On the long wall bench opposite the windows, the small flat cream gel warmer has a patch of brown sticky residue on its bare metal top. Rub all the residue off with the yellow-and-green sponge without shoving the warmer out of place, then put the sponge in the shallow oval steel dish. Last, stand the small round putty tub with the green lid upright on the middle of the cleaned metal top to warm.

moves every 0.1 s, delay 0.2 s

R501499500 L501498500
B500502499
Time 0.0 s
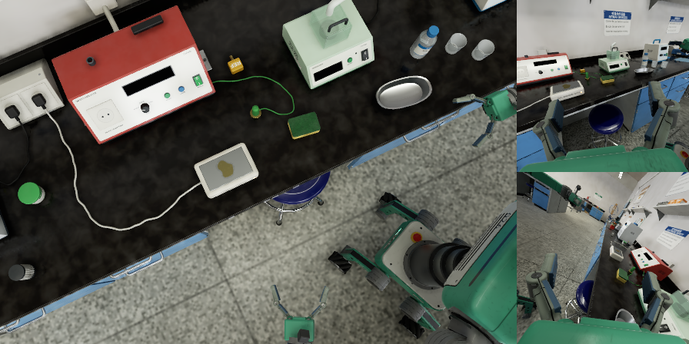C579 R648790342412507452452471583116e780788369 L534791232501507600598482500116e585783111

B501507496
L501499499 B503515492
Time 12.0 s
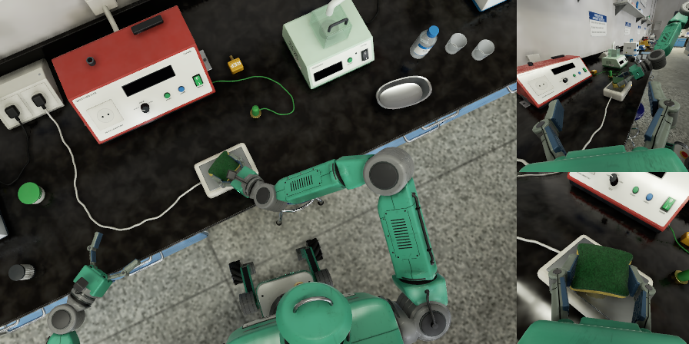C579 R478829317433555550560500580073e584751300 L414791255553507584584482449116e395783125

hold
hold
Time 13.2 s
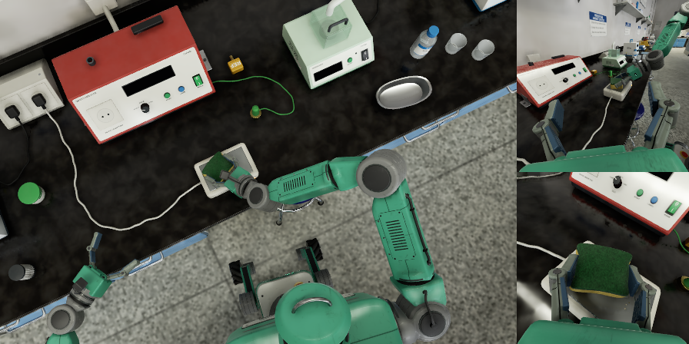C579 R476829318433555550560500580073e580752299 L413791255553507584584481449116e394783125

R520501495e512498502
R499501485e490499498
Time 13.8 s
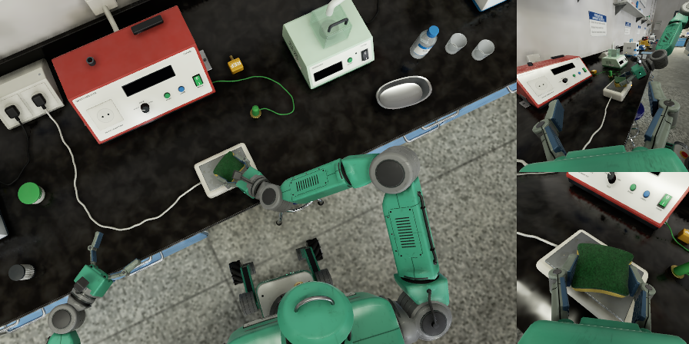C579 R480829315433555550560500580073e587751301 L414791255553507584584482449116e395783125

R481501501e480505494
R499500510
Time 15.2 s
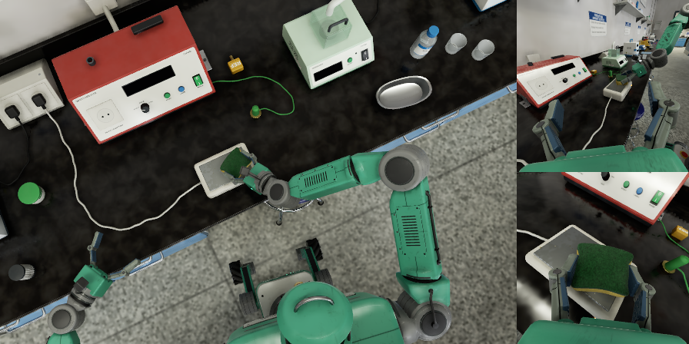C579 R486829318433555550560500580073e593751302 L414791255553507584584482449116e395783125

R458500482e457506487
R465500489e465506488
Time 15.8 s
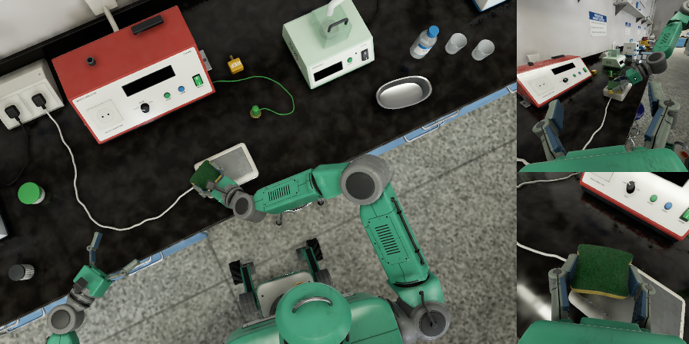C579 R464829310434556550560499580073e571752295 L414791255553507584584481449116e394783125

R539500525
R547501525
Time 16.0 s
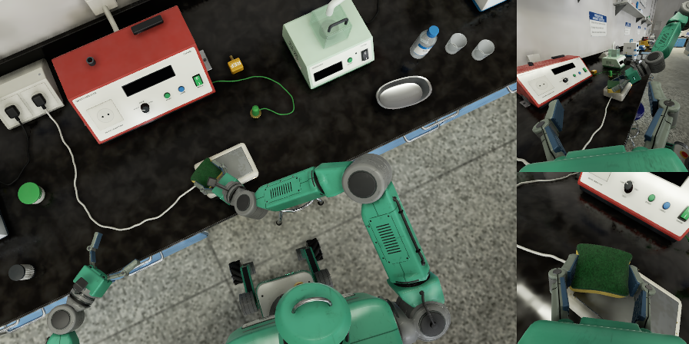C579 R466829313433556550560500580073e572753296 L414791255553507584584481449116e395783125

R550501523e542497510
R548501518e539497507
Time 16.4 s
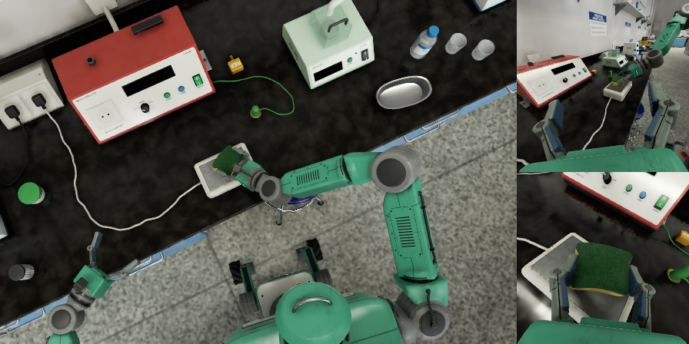C579 R484829323433555550560500580073e589752302 L414791255553507584584482449116e395783125

R515501501e508500501
R507500500e501500500
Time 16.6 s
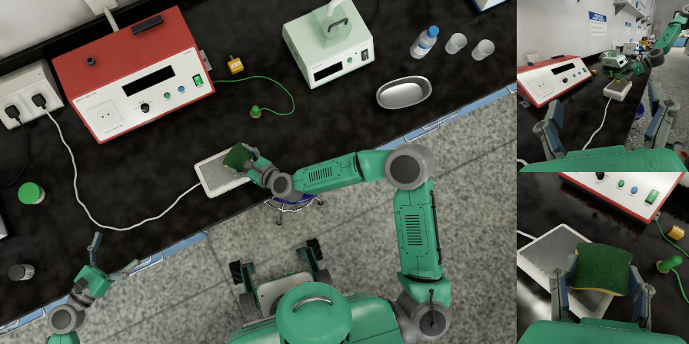C579 R491829324433555550560500580073e597752303 L414791255553507584584482449116e395783125

Re497498499
hold
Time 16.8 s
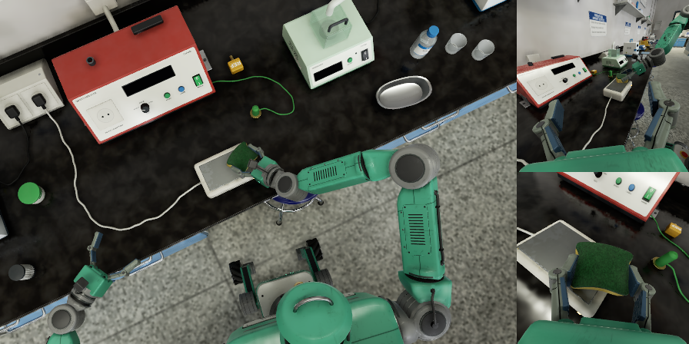C579 R493829325433555550560500580073e600752304 L414791255553507584584481449116e395783125

hold
hold
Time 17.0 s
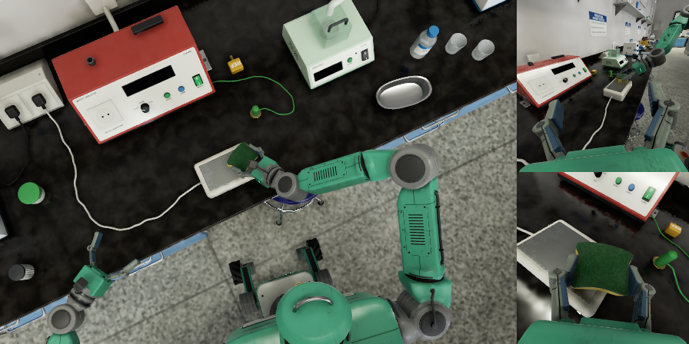C579 R493829325433555550560500580073e600751303 L414791255553507584584481449116e395783125

hold
hold
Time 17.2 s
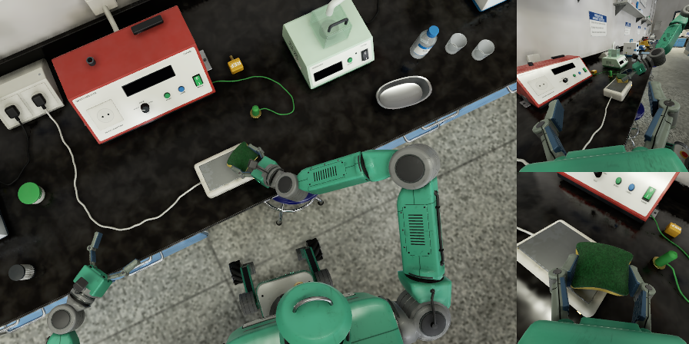C579 R493829325433555550560500580073e600751303 L414791255553507584584481449116e395783125

hold
hold
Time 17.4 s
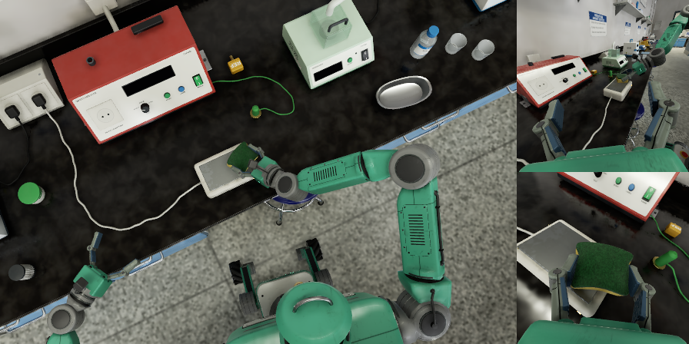C579 R493829325433555550560500580073e600751303 L414791255553507584584481449116e395783125

R510489503500502500500
R519477507500504500500
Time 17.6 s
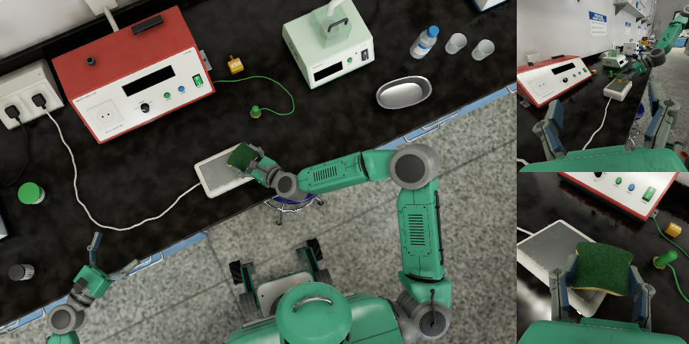C579 R493829325433555550560500580073e600751303 L414791255553507584584481449116e395783125

R530471512500505500500
R539473516499506499500
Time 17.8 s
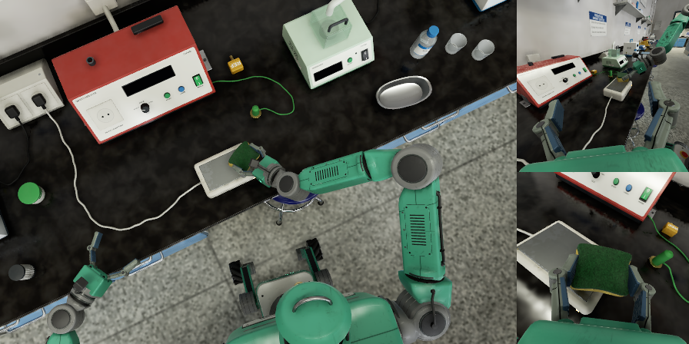C579 R495827326434555551561500579073e601750303 L414791255553507584584481449116e395783125

R546483519499507499500
R549492521499507500500e536491493
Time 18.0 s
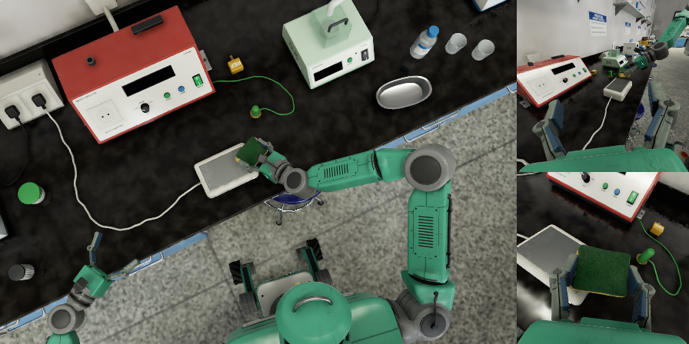C579 R502821328436556553564500577073e606745302 L414791255553507584584481449116e395783125

R551498522499506500500
R551498521500506499500
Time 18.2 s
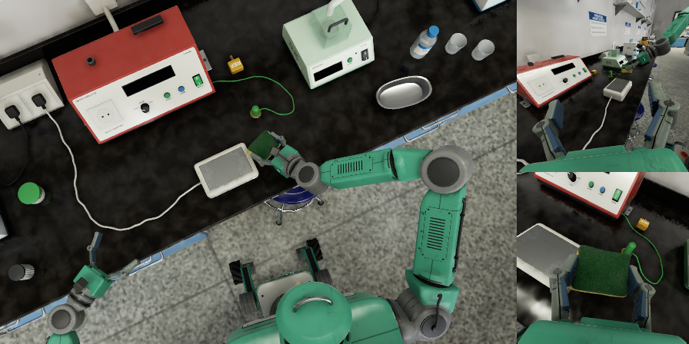C579 R512818333439556556568500573073e614741300 L414791255553507584584481449116e395783125

R551499520500507499500
R551499521500507500500
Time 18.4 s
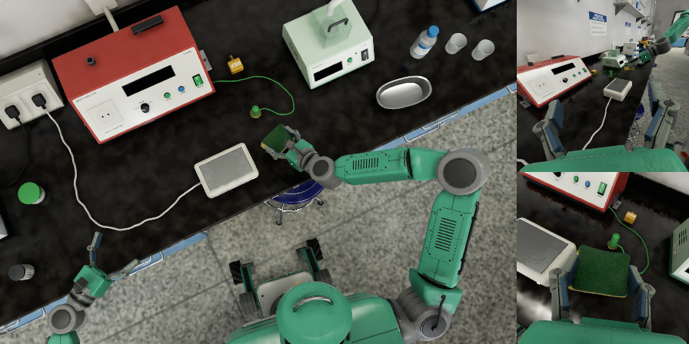C579 R523818338442557558571501570072e623740299 L414791255553507584584481449116e395783125

R551499522499507500500
R551499521499506499500
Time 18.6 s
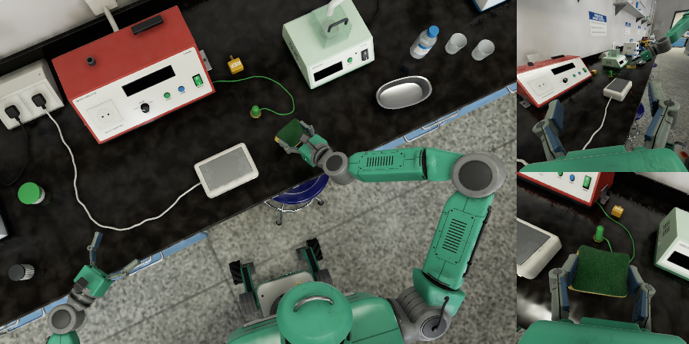C579 R533818343445557561575501567072e631741297 L414791255553507584584482449116e395783125

R550498520500506499500e527497486
R551498521500507499500
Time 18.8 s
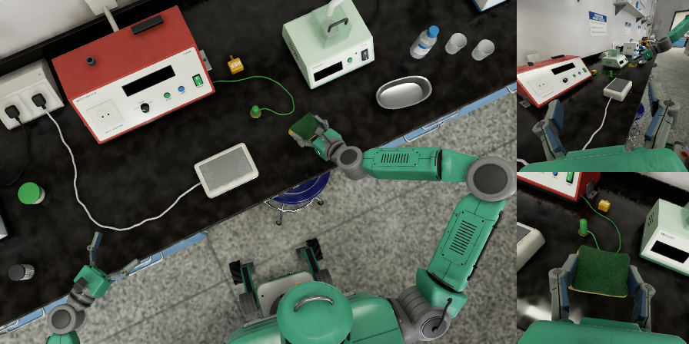C579 R544818348448558563578501563072e639741294 L414791255553507584584481449116e395783125

R551499521499507499500
R551499521499507500500
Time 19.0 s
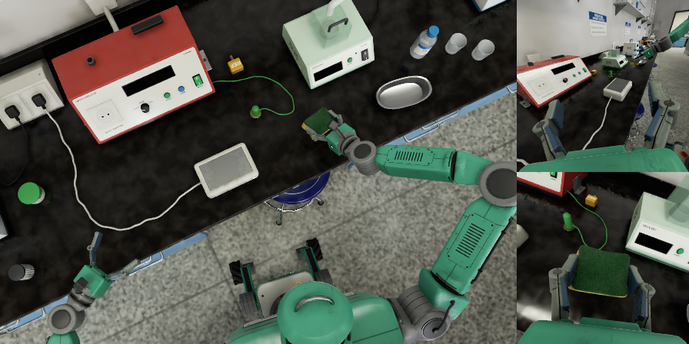C579 R554818352451558565580501560072e646741291 L414791255553507584584481449116e395783125

R551499521499507500500
R551499521500507499500
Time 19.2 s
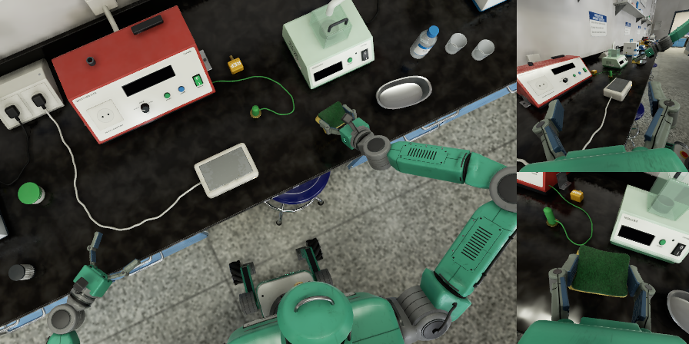C579 R565818357455559567583501556072e652741288 L414791255553507584584481449116e395783125

R550499521500506499500
R551499521499506499500
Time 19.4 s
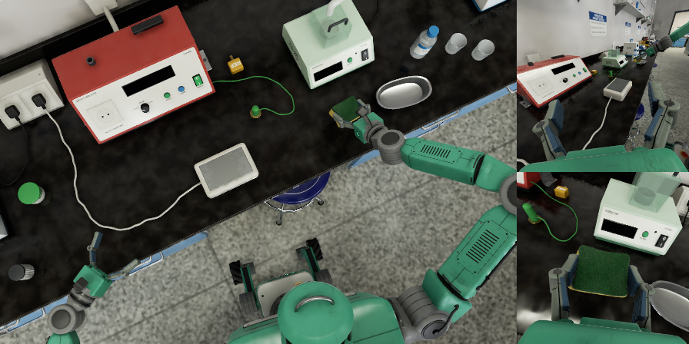C579 R576818362458559569586501551072e657741285 L414791255553507584584481449116e395783125

R551498521499507499500
R550498521500507500500
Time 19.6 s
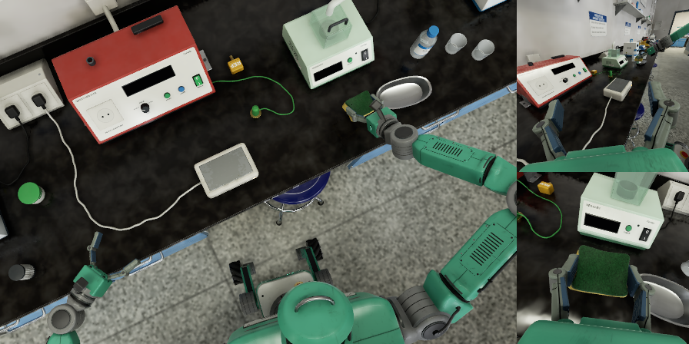C579 R586818367461559571588501548072e661741282 L414791255553507584584481449116e395783125

R551500521500507500500
R551503520499507499500
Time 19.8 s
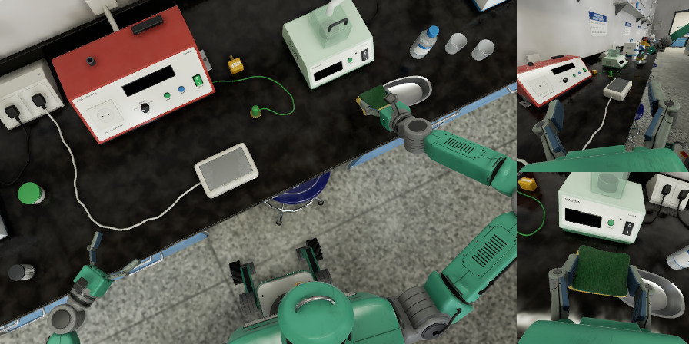C579 R597818372465560572590500543072e663740280 L414791255553507584584481449116e395783125

R547511519499507499500
R540519516500506499500
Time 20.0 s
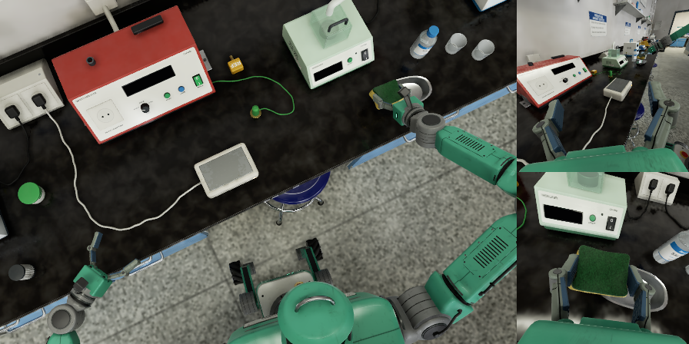C579 R608819377469560573592501539072e665741278 L414791255553507584584482449116e395783125

R530524511500505500500
R519520507500504500500
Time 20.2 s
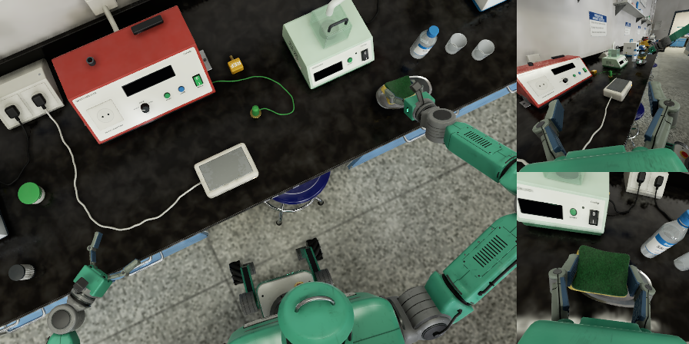C579 R617822381473561574594500534072e665741278 L414791255553507584584482449116e395783125

R509511502
hold
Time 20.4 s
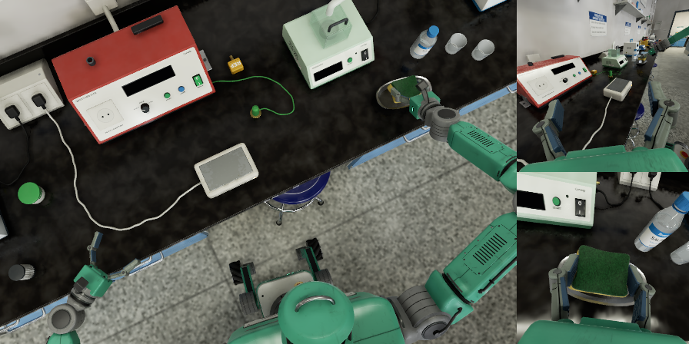C579 R623827384475561575595501531072e667746279 L414791255553507584584482449116e395783125

hold
R500498499
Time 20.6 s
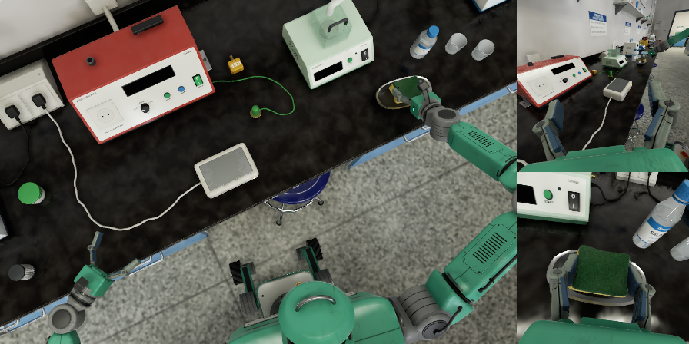C579 R624829384476561575595500530072e668749280 L414791255553507584584482449116e395783125

hold
hold
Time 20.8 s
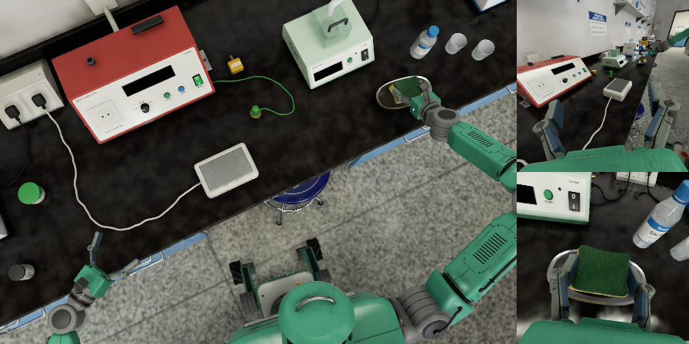C579 R624829384476561575595500530072e668749280 L414791255553507584584482449116e395783125

R499498499
hold
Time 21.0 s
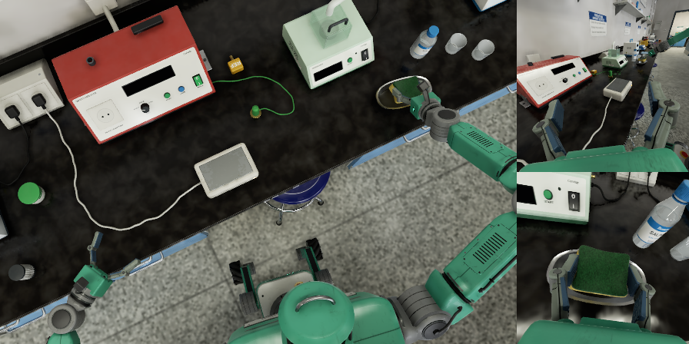C579 R624829384476561575595500530072e668749280 L414791255553507584584482449116e395783125

hold
hold
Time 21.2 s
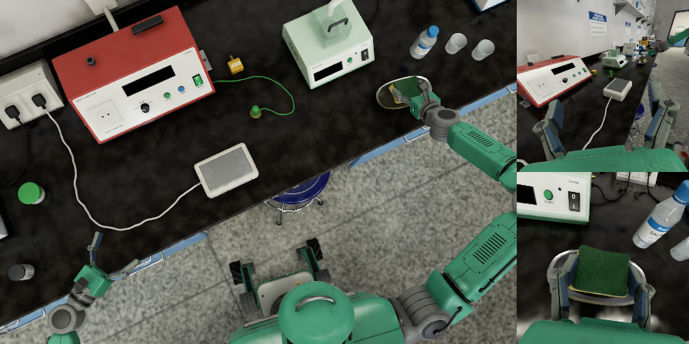C579 R624829384476561575595500530072e668749280 L414791255553507584584482449116e395783125

R500506501
R501514502499500499500
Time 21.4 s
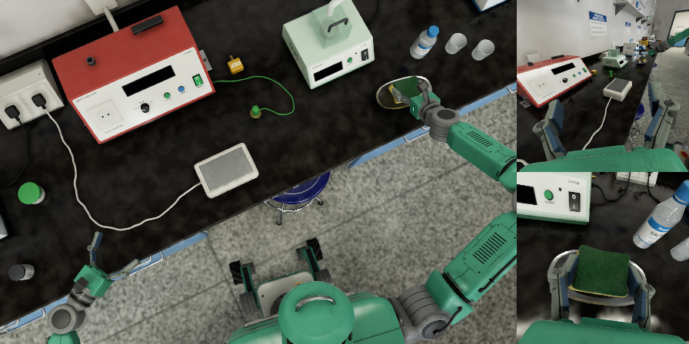C579 R624829384476561575595500530072e668749280 L414791255553507584584482449116e395783125

R501519503498500499500
R499518503498499500500
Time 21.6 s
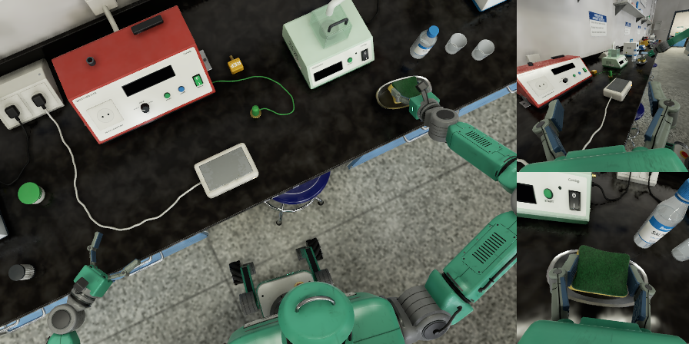C579 R623831384476561575595500530072e668750280 L414791255553507584584482449116e395783125

R500516501
R500512500499499500532
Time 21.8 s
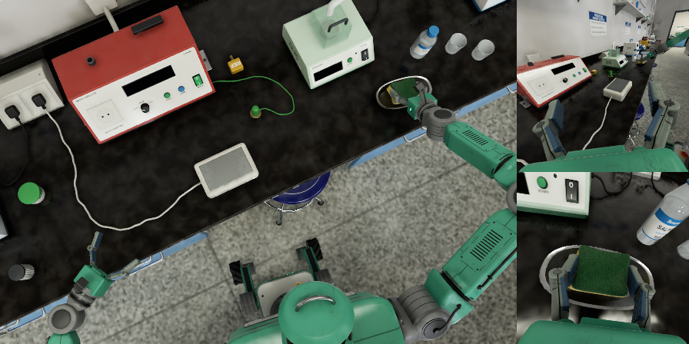C579 R623836385476563574595500530072e667752282 L414791255553507584584482449116e395783125

R501507500
hold
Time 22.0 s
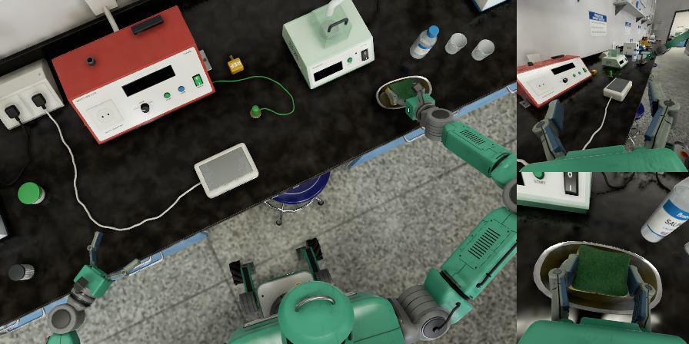C579 R623839386476563573595500531073e667755284 L414791255553507584584482449116e395783125

R501500499
hold
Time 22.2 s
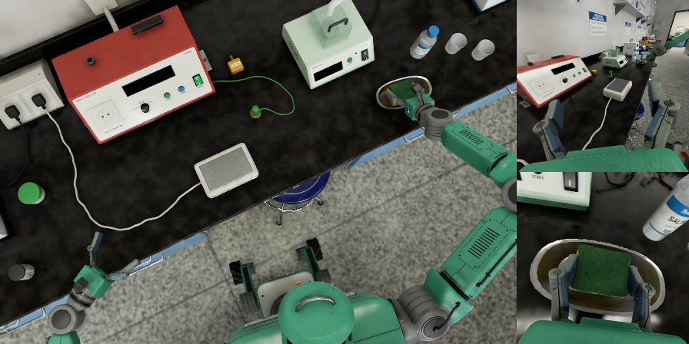C579 R623840386476564573595500531075e666756284 L414791255553507584584482449116e395783125

hold
R500498499
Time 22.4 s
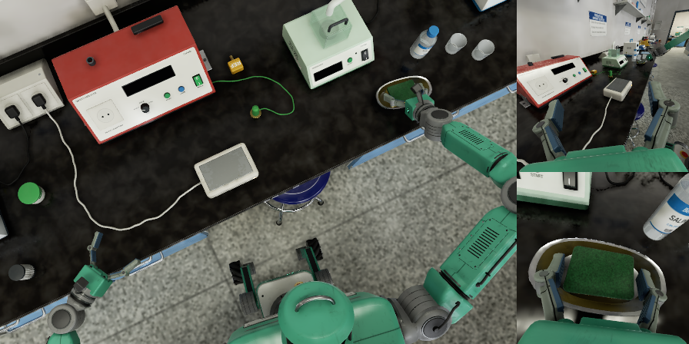C579 R623841386476564573595500531105e666756284 L414791255553507584584482449116e395783125

hold
hold
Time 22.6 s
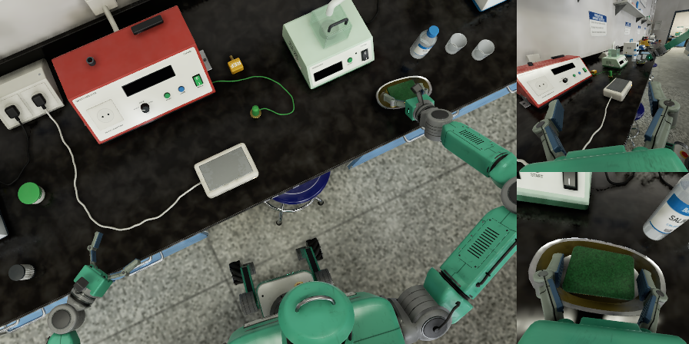C579 R623841386476564573595500531105e666756284 L414791255553507584584482449116e395783125

Le499503503
Le500511502
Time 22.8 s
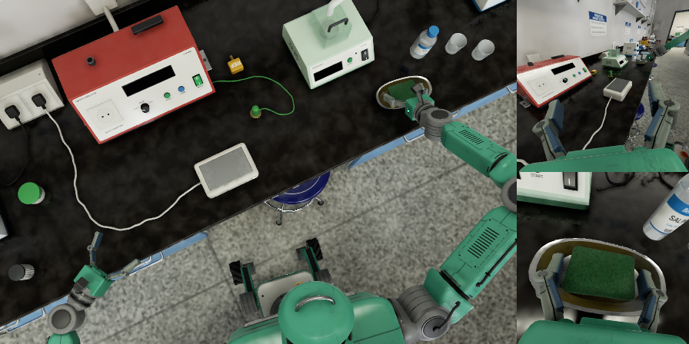C579 R623841386476564573595500531105e666756284 L414791255553507584584482449116e395783125

Le501517500
Le501518502
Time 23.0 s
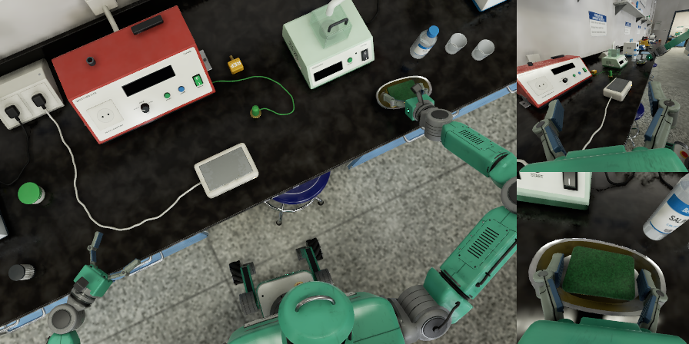C579 R623841386476564573595500531105e666756284 L414791255553507584584482449116e395783125

Le501518502
Le501519504
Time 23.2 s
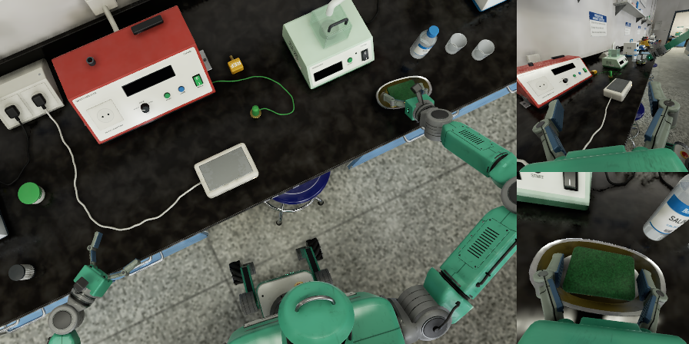C579 R623840386476564573595500531105e666756284 L414791255553507585584482449116e395787125

Le502520503
Le502520504
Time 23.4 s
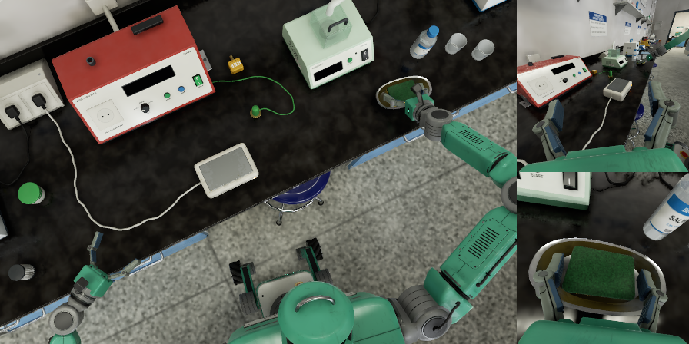C579 R623841386476564573595500531105e666756284 L414791255553507584584482449116e395791125

Le502519504
Le503522505
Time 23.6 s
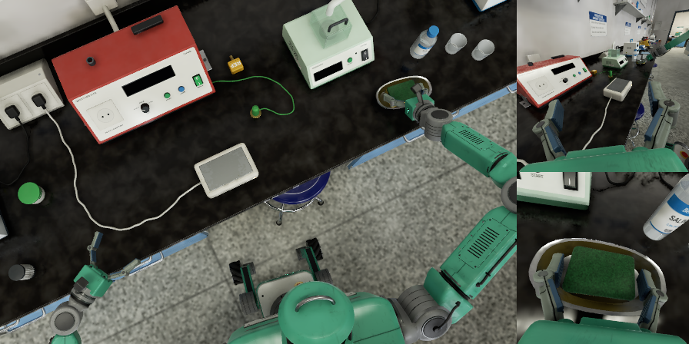C579 R623840386476564573595500531105e666756284 L414791255553507585584482449116e396795125

Le503522506
Le504524507
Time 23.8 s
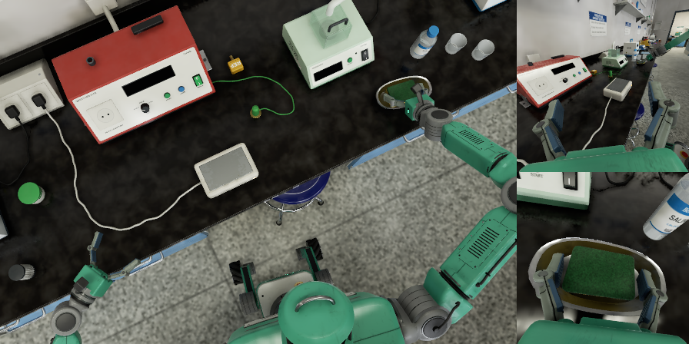C579 R623841386476564573595500531105e666756284 L414791255553507585584482449116e397799126

Le504523509
Le505525510
